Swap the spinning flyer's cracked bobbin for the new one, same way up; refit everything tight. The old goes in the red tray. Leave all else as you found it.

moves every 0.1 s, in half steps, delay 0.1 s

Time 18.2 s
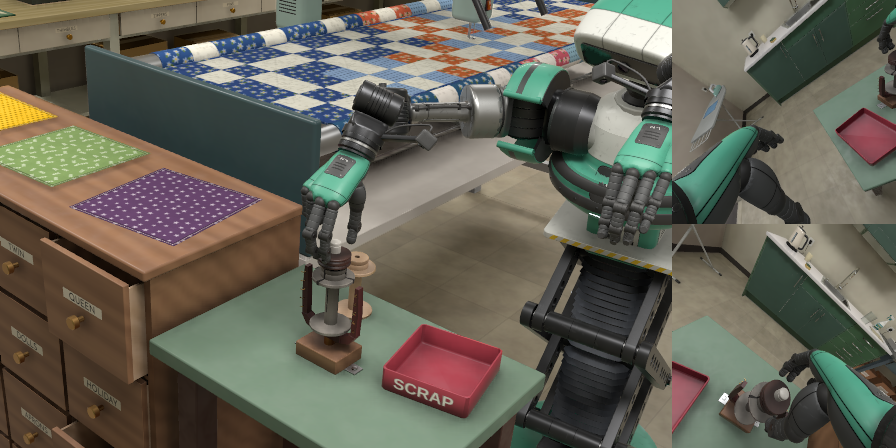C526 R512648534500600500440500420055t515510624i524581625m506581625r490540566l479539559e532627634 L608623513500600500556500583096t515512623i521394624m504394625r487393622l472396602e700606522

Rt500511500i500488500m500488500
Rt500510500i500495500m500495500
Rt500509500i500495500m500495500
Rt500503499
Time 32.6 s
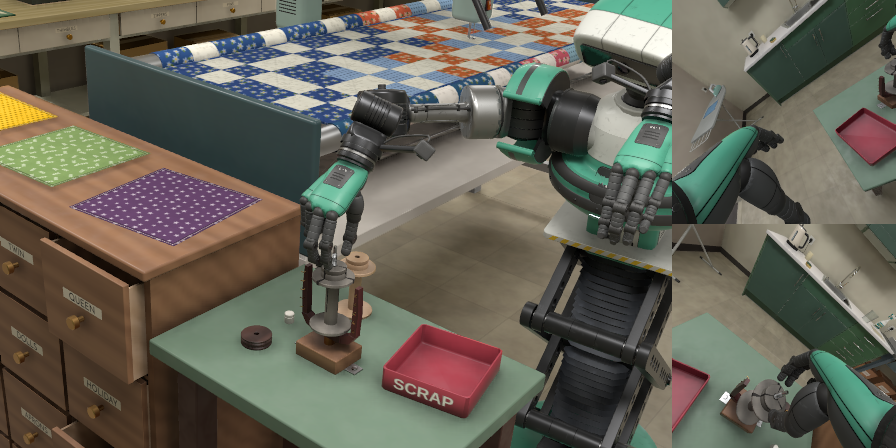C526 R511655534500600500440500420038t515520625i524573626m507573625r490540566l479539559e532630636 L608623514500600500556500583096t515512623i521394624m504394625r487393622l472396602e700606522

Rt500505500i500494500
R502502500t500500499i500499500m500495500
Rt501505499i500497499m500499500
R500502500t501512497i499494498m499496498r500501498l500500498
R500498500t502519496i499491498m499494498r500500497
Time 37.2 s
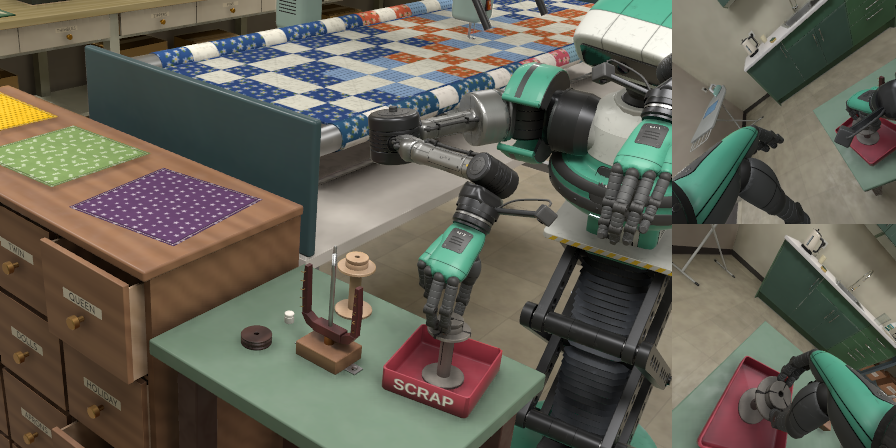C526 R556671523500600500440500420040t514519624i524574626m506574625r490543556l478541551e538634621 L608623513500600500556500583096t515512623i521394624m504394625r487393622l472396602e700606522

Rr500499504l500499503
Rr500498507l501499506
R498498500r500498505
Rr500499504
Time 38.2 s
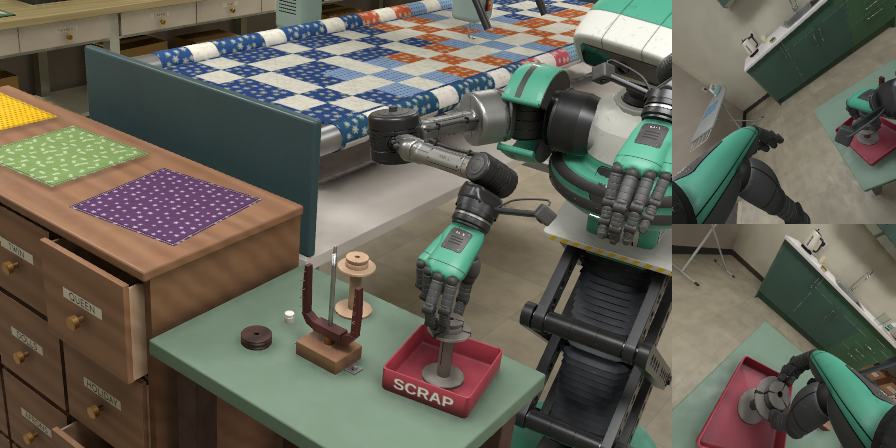C526 R556670523500600500440500420042t515518624i524575626m506576625r490540566l479540559e538634621 L608623513500600500556500583096t515512623i521394624m504394625r487393622l472396602e700606522

R495446507
R488428521
R472430544
R454438568
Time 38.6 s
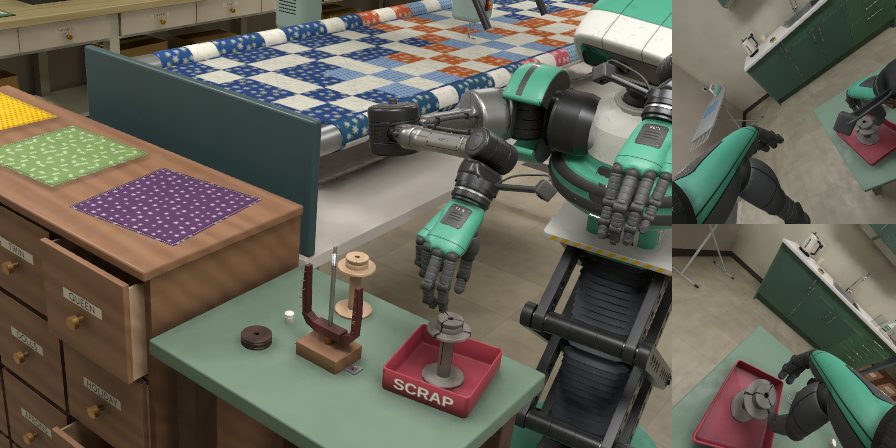C526 R554658526500600500440500420048t514515624i524578626m506579625r490540566l479540559e536630624 L608623513500600500556500583096t515512623i521394624m504394625r487393622l472396602e700606522

R441460585e470484587
R434478592
R432496594
R433512596
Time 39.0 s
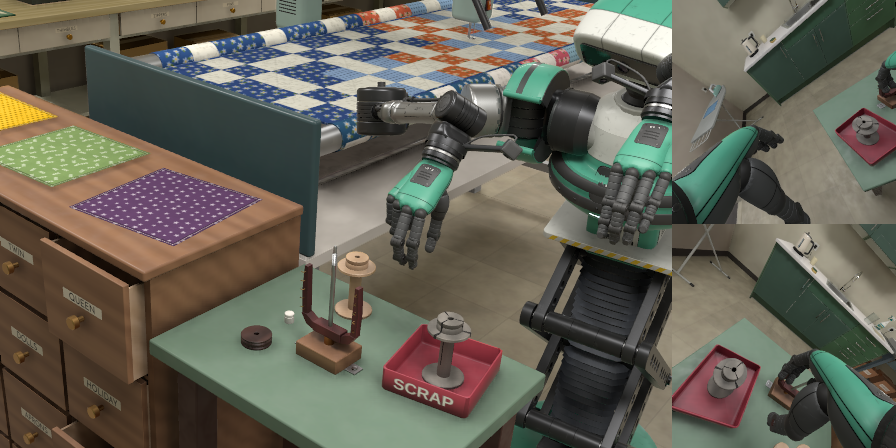C526 R541653544500600499440499420048t514515624i524578626m506579625r490540566l479540559e531629643 L608623514500600500556500583096t515512623i521394624m504394625r487393622l472396602e700606522

R434524594
R436534590
R442540582
R450540571
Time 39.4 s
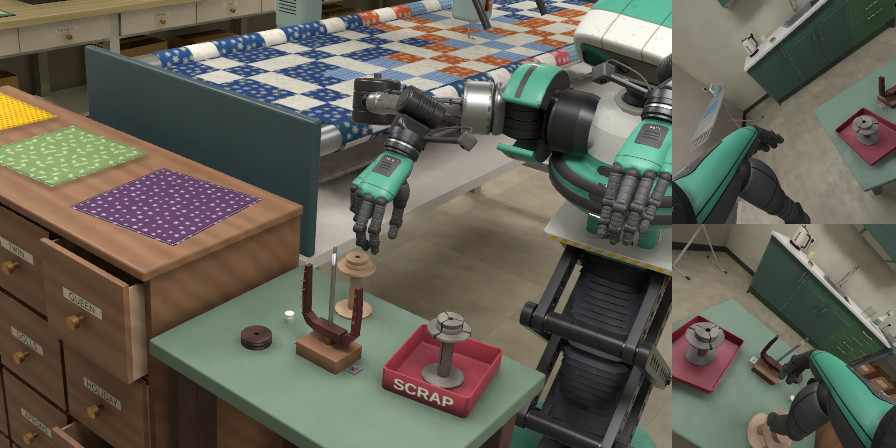C526 R528659562500600499440500420048t514515624i524578626m506579625r490540566l479540559e531630665 L608623514500600500556500583096t515512623i521394624m504394625r487393622l472396602e700606522

R463534552
R478522533
R489512516
R495506507
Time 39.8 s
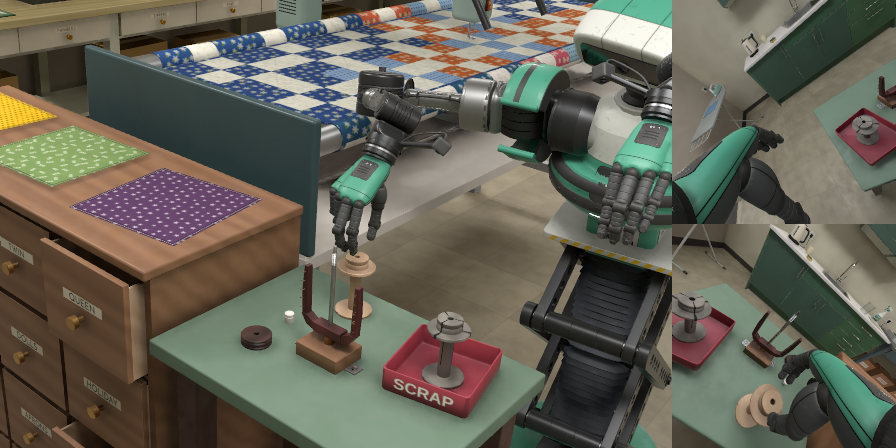C526 R523664570500600500440500420048t514515624i524578626m506579625r490540566l479540559e533630674 L608623514500600500556500583096t515512623i521394624m504394625r487393622l472396602e700606522

R496504503
hold
hold
hold
R502508502
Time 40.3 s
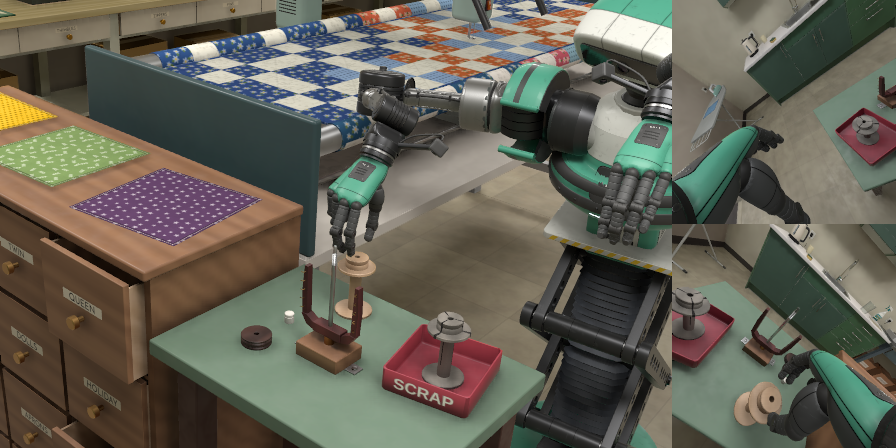C526 R522665570500600500440500420048t514515624i524578626m506579625r490540566l479540559e533630675 L608623514500600500556500583096t515512623i521394624m504394625r487393622l472396602e700606522

R503520504500498500500
R503530504
R500532502t501504500i500497500m500498500
R500526500t501506500i500495500m500495500
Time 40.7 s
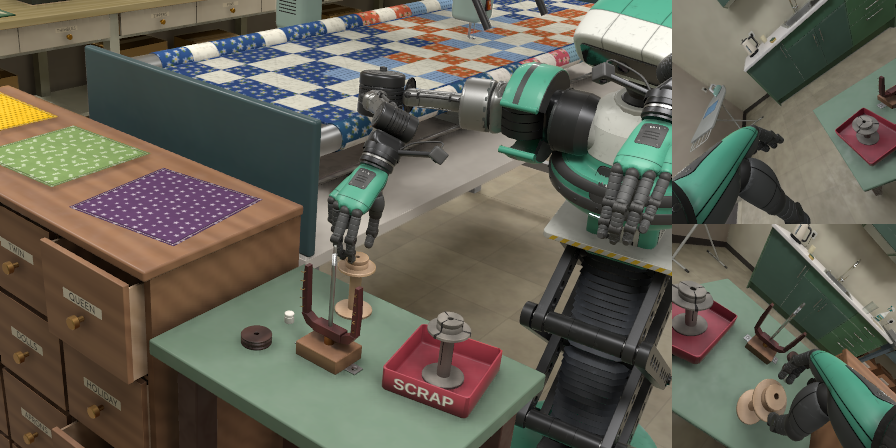C526 R523670571500600500441500419048t515515624i524578626m506579625r490540566l479540559e534631676 L608623514500600500556500583096t515512623i521394624m504394625r487393622l472396602e700606522

R500518500i500495500
R500510500t500504500i500494500m500495500
Rt500504500i500494500m500495500
Ri500494500m500495500
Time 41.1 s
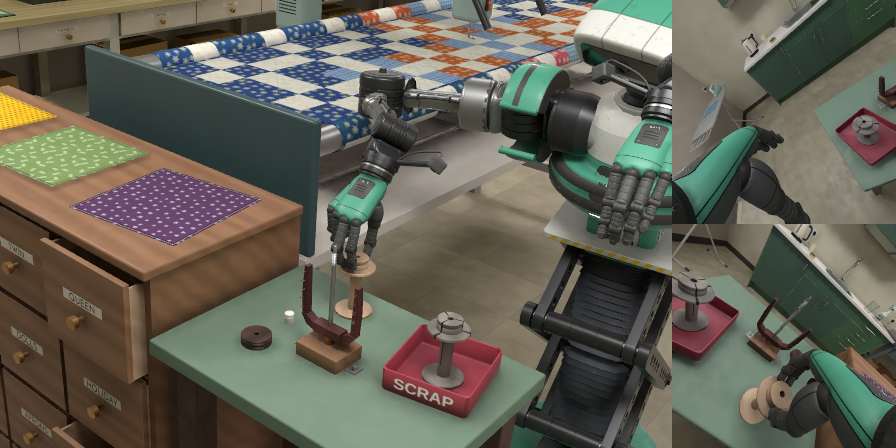C526 R523672571500600500441500419035t515521624i524571626m506572625r490540566l479540559e534631676 L608623514500600500556500583096t515512623i521394624m504394625r487393622l472396602e700606522

Rt499500500i500499500m500495500
Rt500502500i500498500m500499500
R500490502t501510498i499495499m500498499r500500499l500500499
R500474502t501517496i499492498m500495498r500500497l500500497
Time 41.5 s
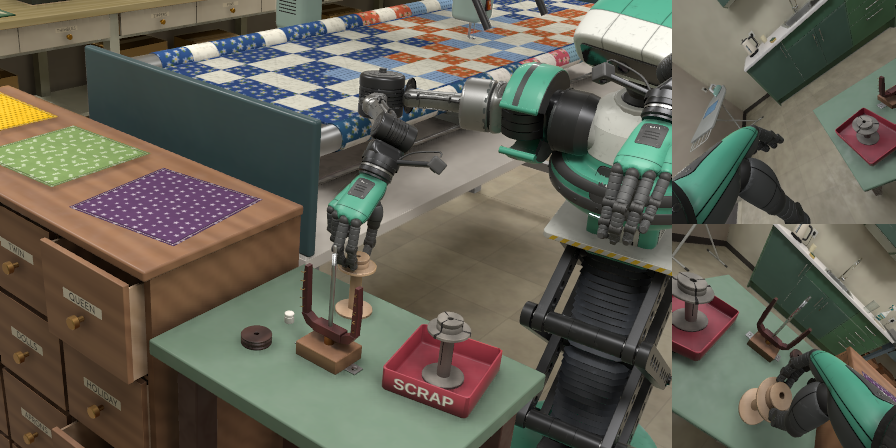C526 R522672571500600500441500420034t515521625i524569626m506570625r490540566l478540559e534631676 L608623513500600500556500583096t515512623i521394624m504394625r487393622l472396602e700606522

R494448503l501500497
R487424505i499490498m500493498r500500497
R472408503t502515497m500492498r500500497l501501498e495480487
R462404501l500500498
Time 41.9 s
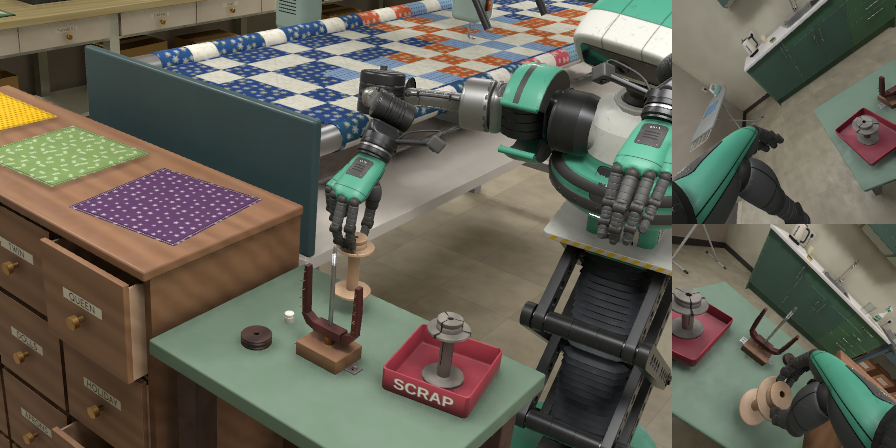C526 R520659571500600500441500420031t515523624i524569626m506570625r490540562l479540556e533629675 L608623514500600500556500583096t515512623i521394624m504394625r487393622l472396602e700606522

R458402492t502516496i499490497r500500497l500500498
R459404479t502518496r500500497l500500498
R468408461l500501498
R479414445r500501497l500501498
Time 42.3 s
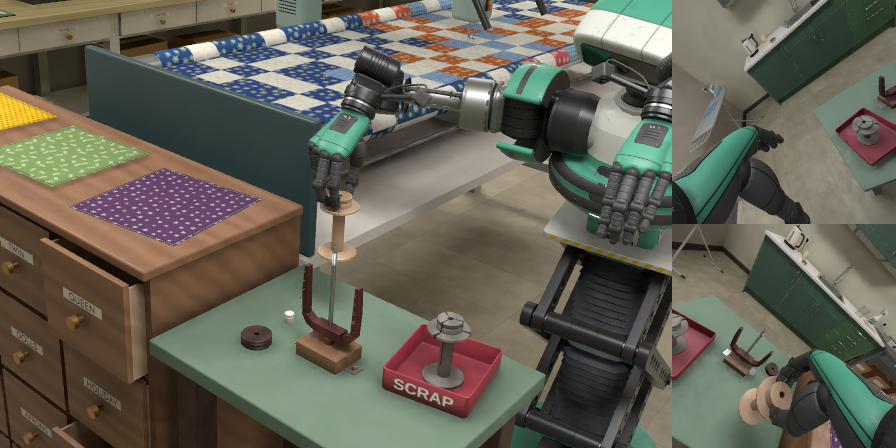C526 R511640567500600500441500420031t515523624i524569625m507569625r490540559l479540553e531626665 L608623514500600500556500583096t515512623i521394624m504394625r487393622l472396602e700606522

R491420432
R498426425
R505436430t503518496i498490498r499501499l500501499
R506446438e512464424
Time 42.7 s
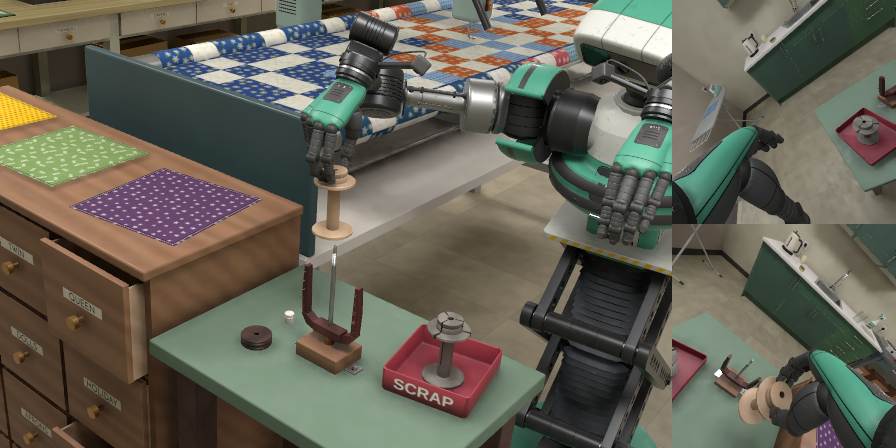C526 R510625553500600500441500419031t515523624i524569625m507570625r490541557l478541552e531620646 L608623513500600500556500583096t515512623i521394624m504394625r487393622l472396602e700606522

R506460454e512470447
R505474471m499492497r500502499e509478470
R503488485500500500500e505490485
R501494494
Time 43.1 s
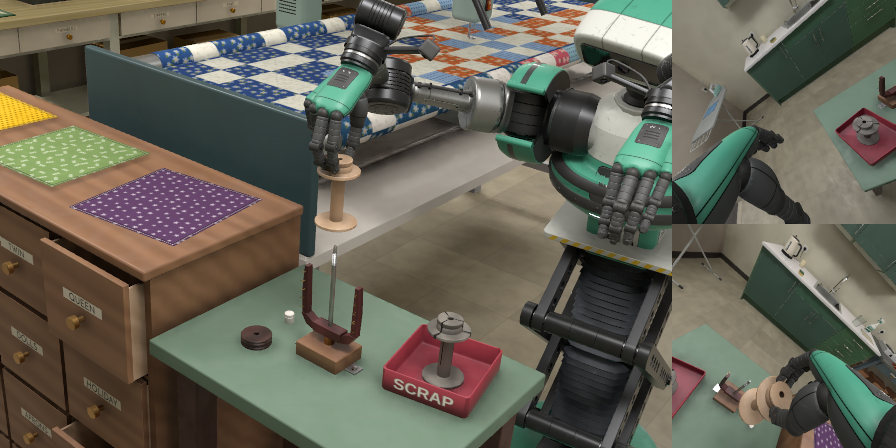C526 R511619546500600501441500420031t515523624i524569626m506569625r490543556l478542551e533616638 L608623514501600500556499583096t515512623i521394624m504394625r487393622l472396602e700607522

hold
hold
hold
hold
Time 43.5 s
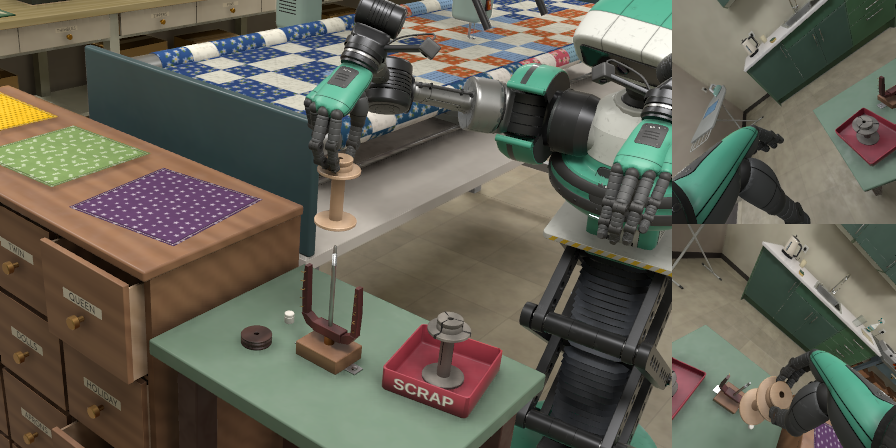C526 R511619546500600500441500419031t516523624i524569626m506569625r490543556l478542551e533615637 L608623514500600500556500583096t515512623i521394624m504394625r487393622l472396602e700606522

hold
R501502484
R502504465
R503506451
R502508447
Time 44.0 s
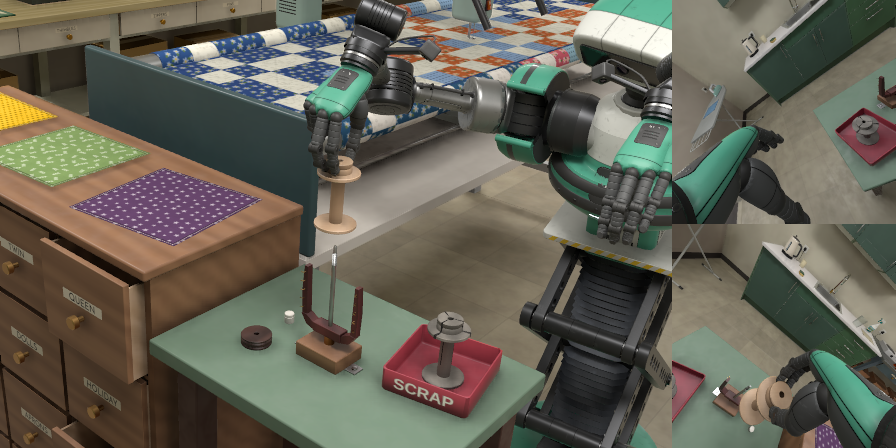C526 R511619542500600500441500420031t516523624i524569626m506569625r490543556l478542551e534615632 L608623514500600500556500583096t515512623i521394624m504394625r487393622l472396602e700606522

R502506455
R500504469
R502508487
R502516498
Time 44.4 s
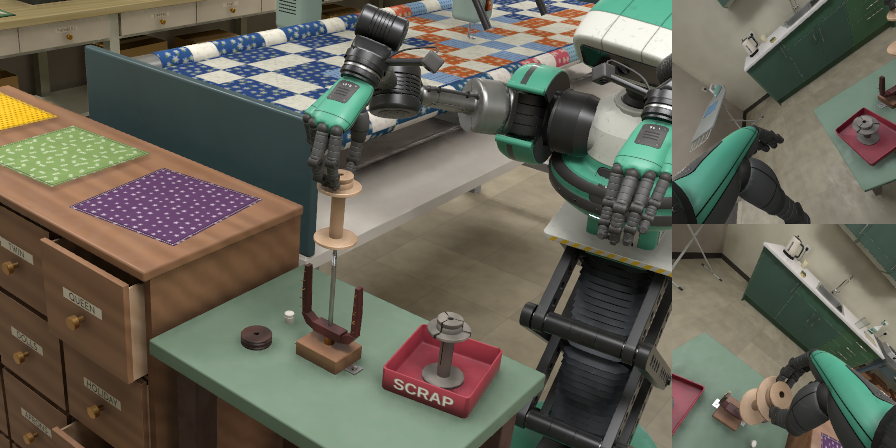C526 R511621533500600500441501419031t516523624i524569626m506569625r490543556l478542551e537614626 L608623513500600500556500583096t515512623i521394624m504394625r487393622l472396602e700606522

R500522502
R500526500
R500542500
R498562502
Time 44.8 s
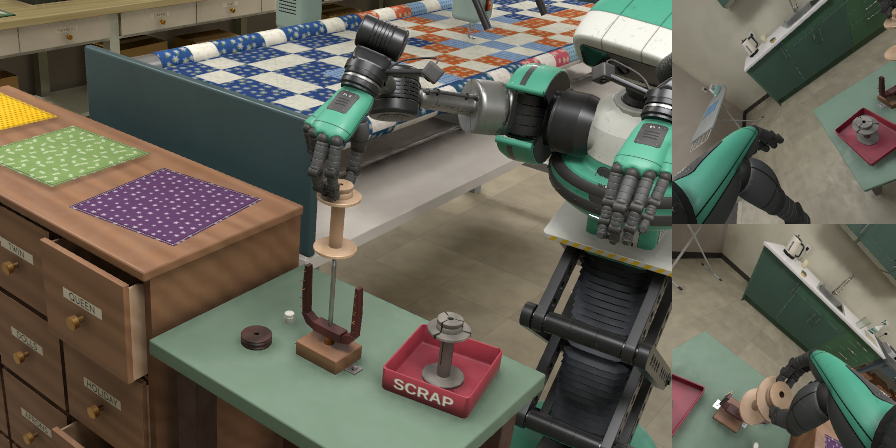C526 R512625533500600500441500419031t516523624i524569626m506569625r490543556l478542551e535618628 L608623514500600500556500583096t515512623i521394624m504394625r487393622l472396602e700606522

R498578502500502500500
R498586502t501517496m500493498e489536527
R500590502e490532530
R500586502e492532524
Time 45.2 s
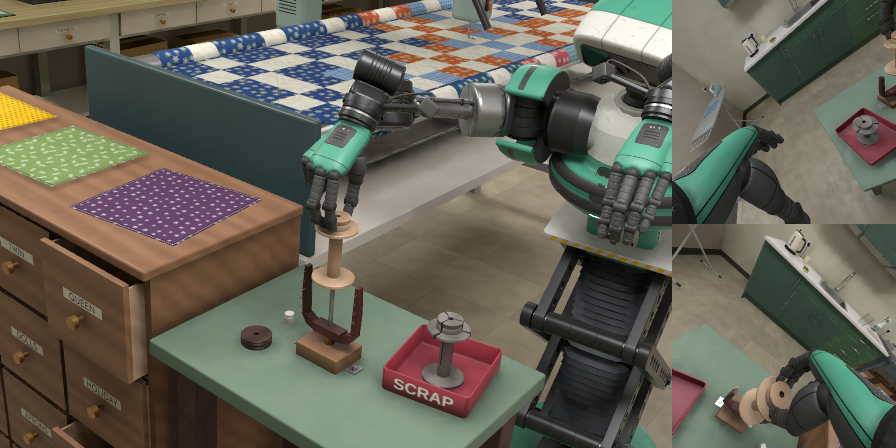C526 R511642534500600500440500420031t515523624i524569626m506569625r490543556l478542551e533625633 L608623513500600500556500583096t515512623i521394624m504394625r487393622l472396602e700606522

R500574502
R500556500
R500540502
R500528502
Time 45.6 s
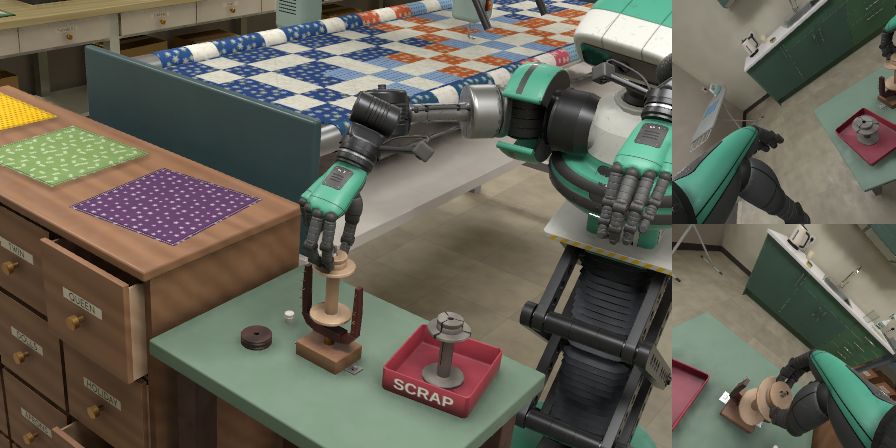C526 R511656534500600500440500420031t515523624i524569626m506569625r490543556l478542551e532630636 L608623513500600500556500583096t515512623i521394624m504394625r487393622l472396602e700606522

R500512500
hold
hold
hold
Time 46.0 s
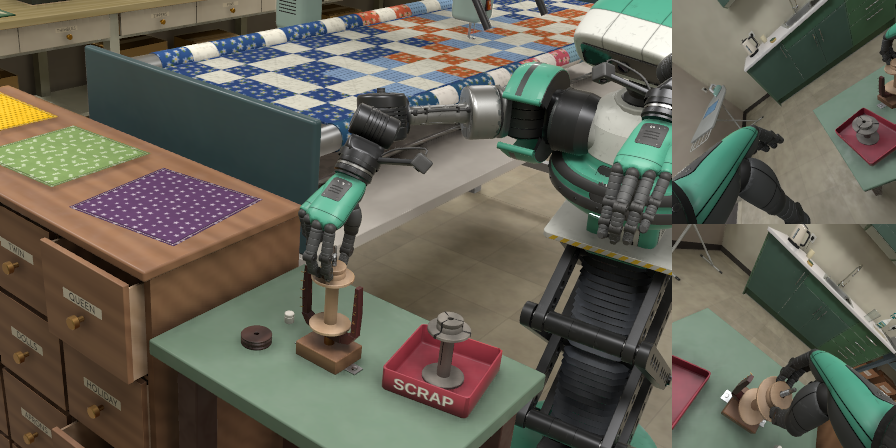C526 R511658534500600500440500420033t515521624i524570626m506570625r490543556l478542551e532631636 L608623514500600500556500583096t515512623i521394624m504394625r487393622l472396602e700606522

Rt501509498i499494499m500496499
Rt501500500i500500501m500499500
R500500500t500499500i500501500m500501500
Rt500499500i500502500m500502500
Rt500499500i500503499m500503500
Rt500498500i500503500m500503500
Rt500496500i500503500m500504500
Rt500497500m500502500
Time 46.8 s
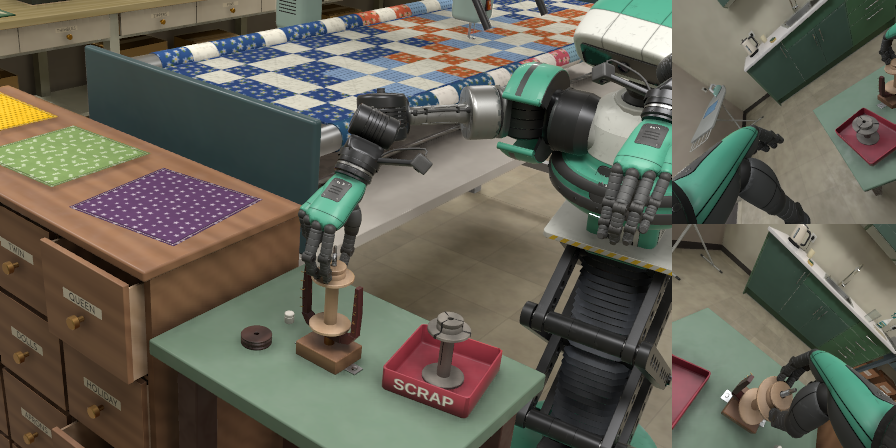C526 R511658534500600500440500420039t515519624i524573626m506573625r490543556l478542551e532631636 L608623513500600500556500583096t515512623i521394624m504394625r487393622l472396602e700606522

Rt500499500i500502500
R500490500t500497500i500506500m500504500r500499502l500499501
R500474500t500492500i500511500m500509500r500498506l501498505
R502458502m500509500r500498504l500499503
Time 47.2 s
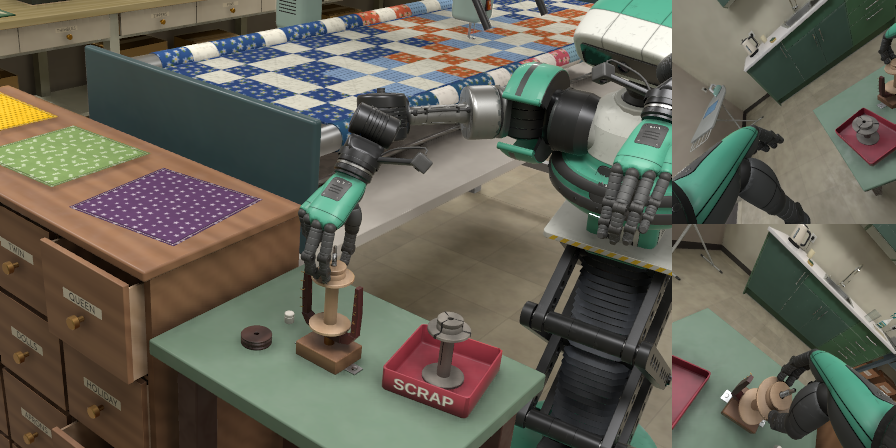C526 R511656534500600500440500420048t515515624i524579626m506578625r490542558l478541552e532630636 L608623513500600500556500583096t515512623i521394624m504394625r487393622l472396602e700606522

R502454502t500494500i500506499r500497504l501498506
R491462504500498500500r500498504
R473476507500494500500l501499504
R450492514500488500500
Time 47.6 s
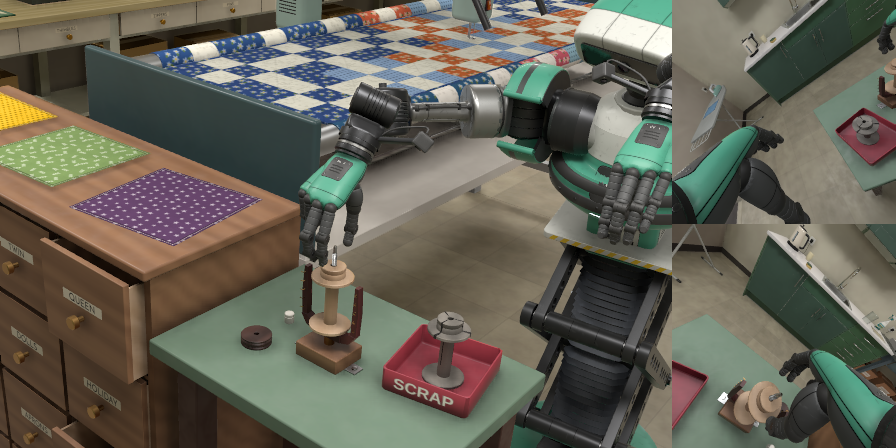C526 R509649534500600500441500419059t515510624i524585625m506584625r490539563l479539558e532628635 L608623513500600500556500583096t515512623i521394624m504394625r487393622l472396602e700606522

R428512520500482500500r500500502l500500501
R417534524500478500500m501501500l500500501
R417554524498478500500e496516513
R426572520500478500500r500501501e500520508
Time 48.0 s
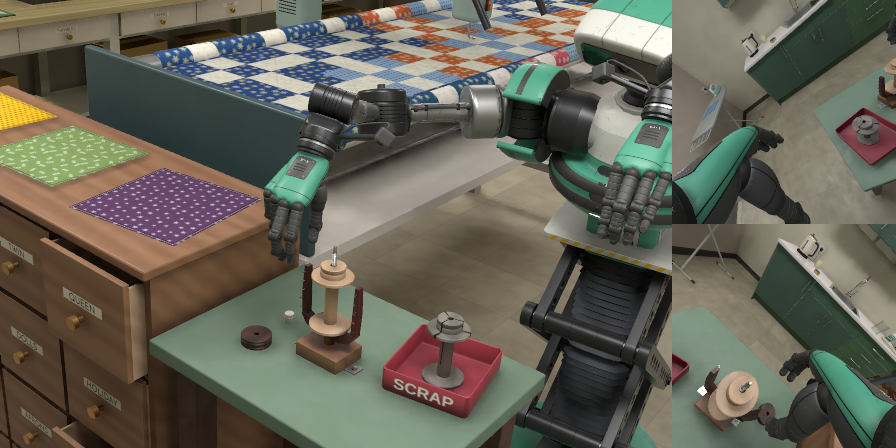C526 R494654539500600500453500412060t514509624i524585625m506584625r490539565l479539560e532630637 L608623514500600500556500583096t515512623i521394624m504394625r487393622l472396602e700606522

R440586516500476500500e500526502
R455596511500476500500
R467598508498476500500
R479592506498480502500
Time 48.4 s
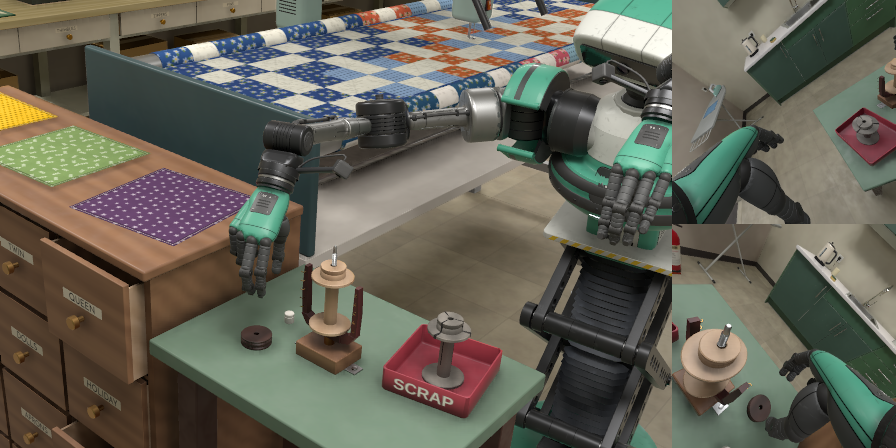C526 R484673541501600500468500405060t514509624i524585625m507585625r490540566l479539560e532636636 L608623513500600500556500583096t515512623i521394624m504394625r487393622l472396602e700606522

R489580504500482502500
R494560503500486500500
R498538500
R500522500500496500500
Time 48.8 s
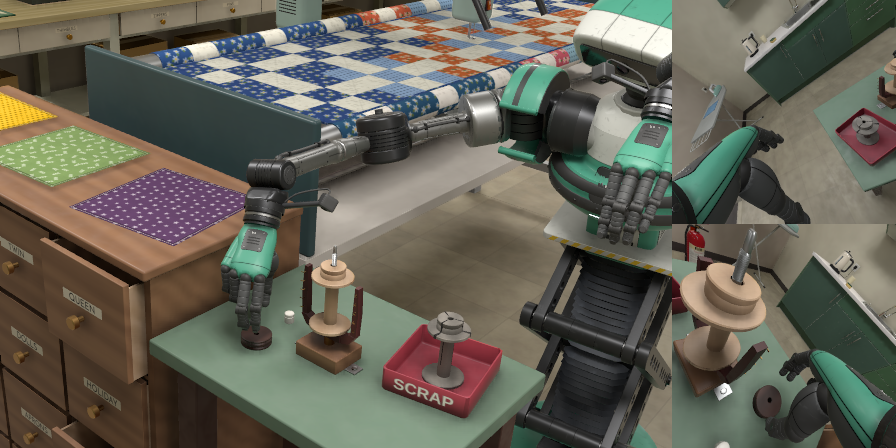C526 R482686542500600500477500403060t514509624i524585625m507585625r490540566l479539560e533641634 L608623513500600500556500583096t515512623i521394624m504394625r487393622l472396602e700606522

R502510500
hold
hold
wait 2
R498508502
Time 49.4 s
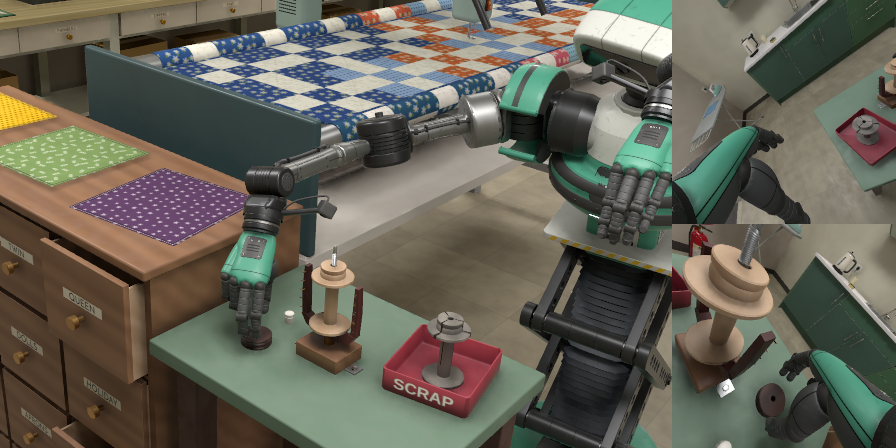C526 R482687542500600500478500402060t514509624i524585625m507585625r490540566l479539560e534642634 L608623514500600500556500583096t515512623i521394624m504394625r487393622l472396602e700606522

R498520502498502500500
R498530502
R498530500t501503500i500497500m500497500
R500524500t501505500i500494500m500495500
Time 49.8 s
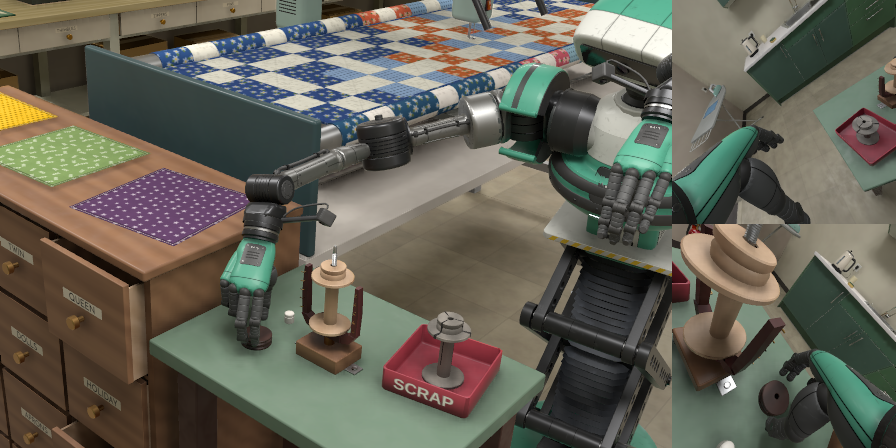C526 R482692542500600499478499403060t515510624i524584625m507584625r490540566l479539560e534644634 L608623514500600500556500583096t515512623i521394624m504394625r487393622l472396602e700606522

R502516500
R502508500t500504500i500495500m500495500
Rt500504500i500495500m500495500
Rt500504500i500495500m500495500
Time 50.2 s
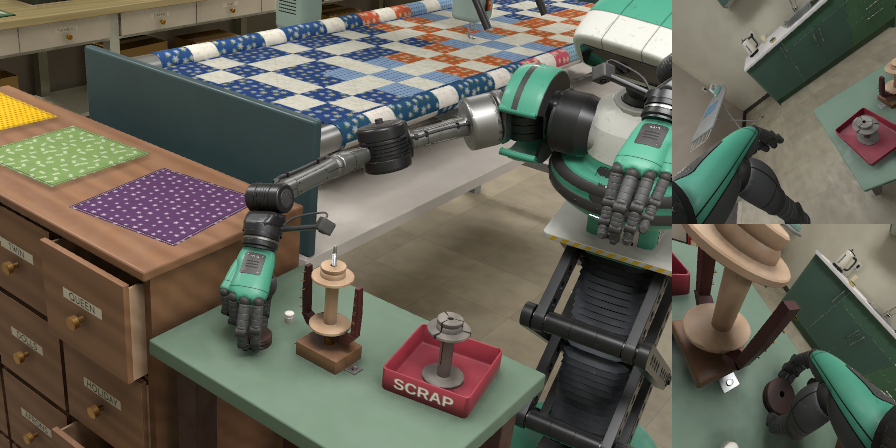C526 R482695542500600499478499403048t515515624i524578625m507578625r490540566l479539560e534645634 L608623514500600500556500583096t515512623i521394624m504394625r487393622l472396602e700606522

Rt500504500i500496500m500495500
Rt500499500i499500500m500499500
R500488502t500506499i499499500m500498499l500500499
R500470502500502500500t500512498i499496499m499496498r500500497l501500497
R500440500500504500500t501516497i500493499m499494498
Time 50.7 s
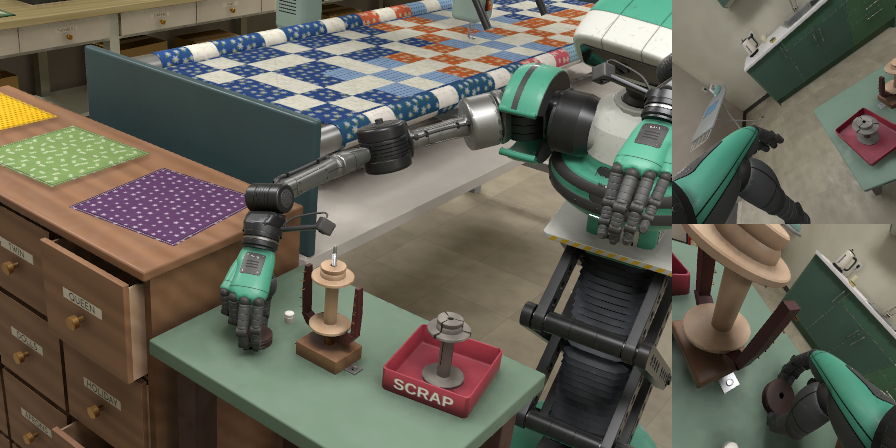C526 R482694542500600499478499403044t515516624i523576625m507576625r490540566l479539559e534644634 L608623513500600500556500583096t515512623i521394624m504394625r487393622l472396602e700606522

R504412499500508500500t501513498r500500497e491460508
R506390499500510500500t501514498i500492499m500492499r500500497l501500497
R510384500500512500500r500500497
R516384497502512500500
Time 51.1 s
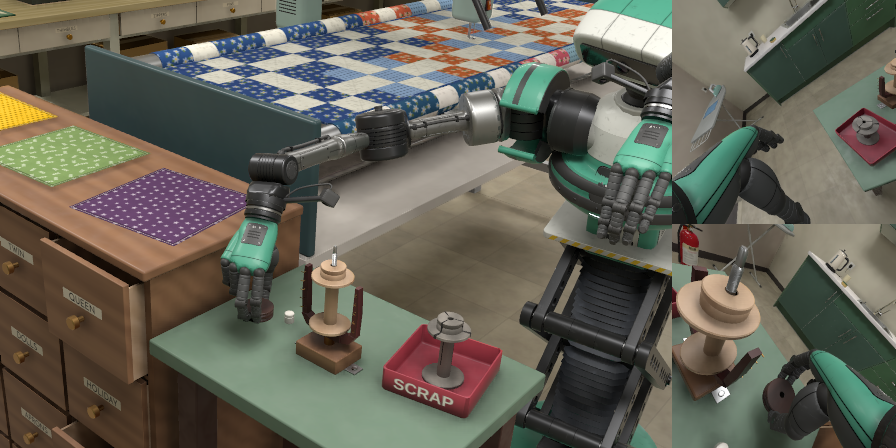C526 R483676542500600499472499404042t515518624i524575625m506575625r490540562l479539556e532636636 L608623514500600500556500583096t515512623i521394624m504394625r487393622l472396602e700606522

R521384494500512500500r500500497l500500498
R531388492500510500500
R543394490500512500500
R560408484500512500500r499501498l500501498e501462496
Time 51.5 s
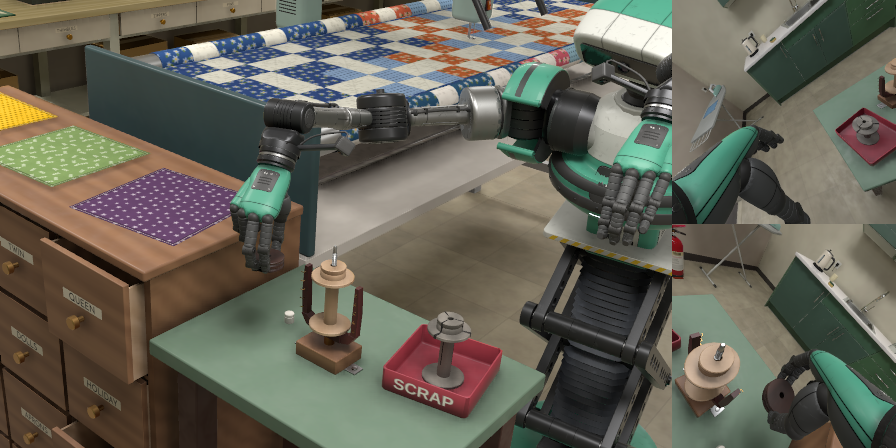C526 R487653541500600499465499406042t515517624i524574625m506575625r491540559l479539553e532628635 L608623513500600500556499583096t515512623i521394624m504394625r487393622l472396602e700606522

R577432479500510500500e500468498
R585462478502510500500
R581488478502508500500i499493499r500501499l500501499
R566502481500506500500
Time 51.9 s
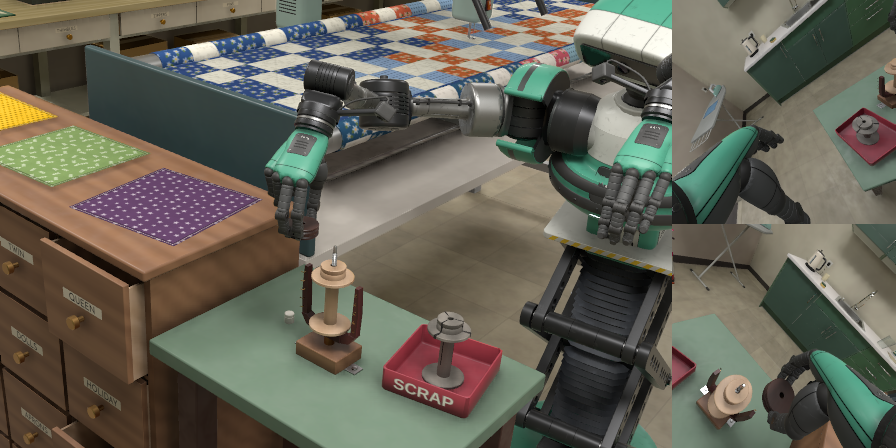C526 R503641536500600500457500410042t515517624i524574625m506575625r490541557l479540552e532624635 L608623513500600500556500583096t515512623i521394624m504394625r487393622l472396602e700606522

R544508487500504500500
R525506493r500502499l500501500
R512502498500502498500
R504500499
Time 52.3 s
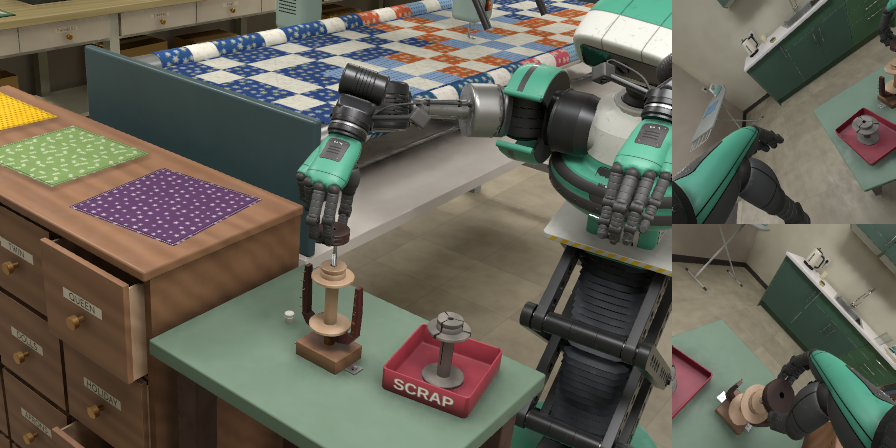C526 R511643534499600500455500411042t515517624i524574625m506575625r490542556l478541551e532625634 L608623514500600500556500583096t515512623i521394624m504394625r487393622l472396602e700606522

hold
hold
hold
R502508500
R502518500502498502500
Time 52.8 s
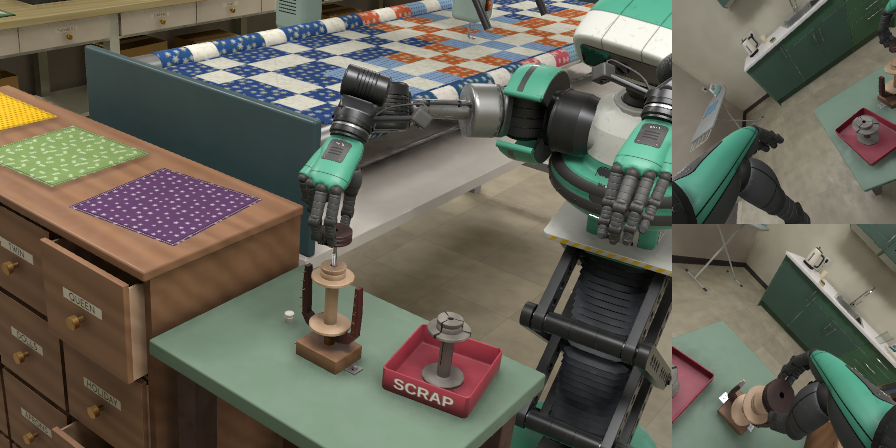C526 R511643534500600500455500411042t515517624i524575625m506575625r490543556l478542551e532625634 L608623514500600500556500583096t515512623i521394624m504394625r487393622l472396602e700606522

R500526500
R500526500
R500526500
R500524500
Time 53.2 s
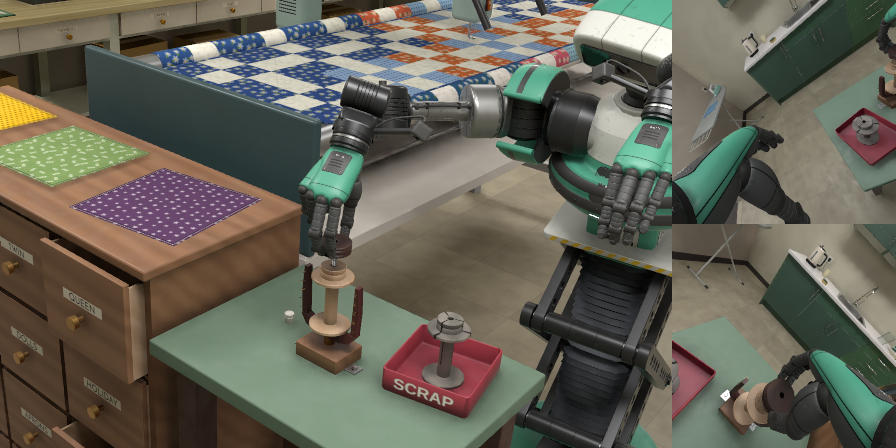C526 R511648534500600501455500410042t515517624i524574625m506575625r490543556l478542551e532627635 L608623513500600500556500583096t515512623i521394624m504394625r487393622l472396602e700606522

R500522502
R500520502
hold
R500504500
